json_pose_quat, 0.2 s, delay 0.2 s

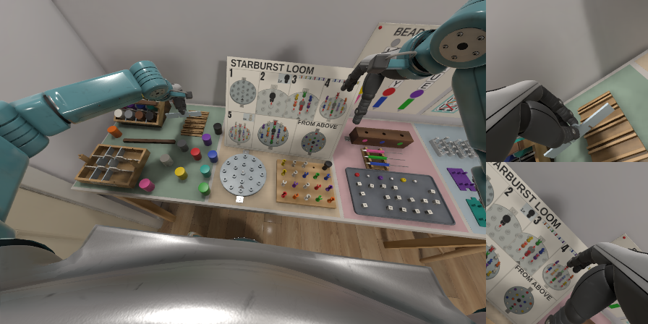R 495 -222 261, 0 0 -100, 100 0 0, 96, tips 15 -12 123, 21 106 124, 4 106 125. L 598 297 86, 1 1 -100, -97 -24 -1, 0, tips 15 -40 124, 21 -54 126, 4 -55 126. Base. Camera 139 8 533, 49 6 -87, 11 -99 0
{"right": {"position": [0.495, -0.222, 0.261], "rotation": [0.000, -0.707, -0.707, 0.000], "gripper": 0.096, "thumb": [0.015, -0.012, 0.123], "index": [0.021, 0.106, 0.124], "middle": [0.004, 0.106, 0.125]}, "left": {"position": [0.598, 0.297, 0.086], "rotation": [0.006, -0.788, 0.616, -0.002], "gripper": 0.000, "thumb": [0.015, -0.040, 0.124], "index": [0.021, -0.054, 0.126], "middle": [0.004, -0.055, 0.126]}, "base": [0.000, 0.000, 0.000]}

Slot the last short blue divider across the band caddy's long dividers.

{"left": {"position": [0.545, 0.334, 0.090], "rotation": [0.009, -0.873, 0.488, -0.001], "gripper": 0.001, "thumb": [0.016, -0.043, 0.123], "index": [0.021, -0.052, 0.125], "middle": [0.005, -0.054, 0.125]}}
